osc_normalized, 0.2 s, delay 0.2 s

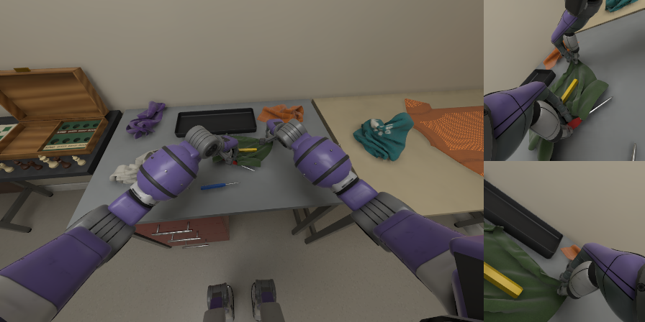R 606 -163 832, 21 0 -98, 98 0 21, 0, tips 14 39 125, 22 49 125, 4 50 125, -13 47 122. L 518 4 823, 0 0 -100, -84 54 0, 5, tips 15 -37 124, 24 -57 125, 6 -57 125, -10 -40 66. Base. Head -5 55. Camera 142 -6 1342, 57 -5 -82, -9 -100 0

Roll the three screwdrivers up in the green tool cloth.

[-0.016, -0.024, 0.007, 0.000, 0.000, 0.000, 1.00, 0.000, 0.000, 0.000, 0.000, 0.000, 0.000, 0.000, 0.000, 0.000, 0.000, 0.000, 0.000, 0.000, 0.000, 0.000, 0.000, 0.000, 0.000, 0.91, 0.000, 0.000, 0.000, 0.000, 0.000, 0.000, 0.000, 0.000, 0.000, 0.000, 0.000, 0.000, 0.000, 0.000, 0.000, 0.000, 0.000]
